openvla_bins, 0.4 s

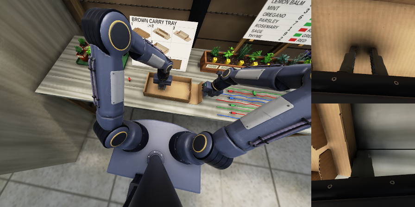R 309 -56 700, -27 33 90, 94 28 18, 0. L 43 -110 730, 0 40 91, 99 16 -6, 26. Base. Camera 643, 0 -39 -92

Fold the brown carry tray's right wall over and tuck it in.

122 125 127 120 169 110 0 128 128 128 128 128 128 61 128 128 128
